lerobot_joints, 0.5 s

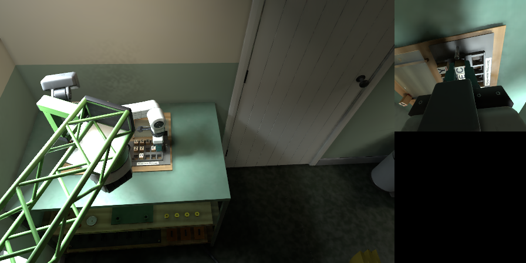R joints -60 72 103 109 -69 -85 15, 712 11 58, 0 0 -100, -92 -38 0, 23. Torso joints 498. Base. Camera -30 -364 1266, 59 14 -79, 31 -95 6
{"j1.pos": -60.3, "j2.pos": 72.0, "j3.pos": 102.7, "j4.pos": 109.4, "j5.pos": -68.7, "j6.pos": -84.7, "j7.pos": 15.5, "grip.pos": 24, "t1.pos": 498.5, "forward.pos": 0.0, "left.pos": 0.0, "turn_left.pos": 0.0}

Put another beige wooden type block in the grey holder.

{"j1.pos": -60.3, "j2.pos": 71.2, "j3.pos": 103.5, "j4.pos": 108.6, "j5.pos": -67.8, "j6.pos": -83.9, "j7.pos": 16.2, "grip.pos": 35, "t1.pos": 498.5, "forward.pos": -0.1, "left.pos": 0.2, "turn_left.pos": 0.0}
